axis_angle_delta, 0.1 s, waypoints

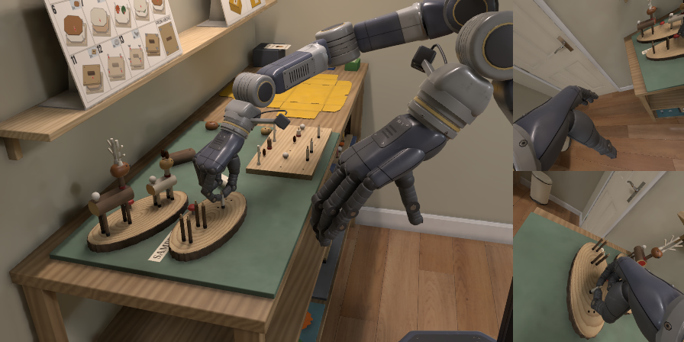R 605 16 50, 5 6 -100, 64 77 8, 0, tips 18 36 106, 19 54 108, 7 45 63, -10 42 56, -22 42 51. L 374 380 233, 0 0 -100, -99 -17 0, 96, tips 15 12 123, 21 -106 124, 4 -106 125, -13 -107 122, -28 -104 102. Base. Camera 475 897 565, 5 -89 -45, -100 -4 -3

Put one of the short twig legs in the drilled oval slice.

right position: 0.0 0.0 0.1; rotation: 0.19 0.12 -0.97 0.5; gripper: 0.5; thumb: 0.0 -0.5 0.0; index: -0.1 0.4 0.0; middle: 0.0 0.0 0.0; ring: 0.0 0.0 0.0; little: 0.1 -0.1 0.0
left position: 0.0 0.0 0.0; rotation: 0.98 -0.16 -0.07 0.1
base: 0.0 0.0 0.0
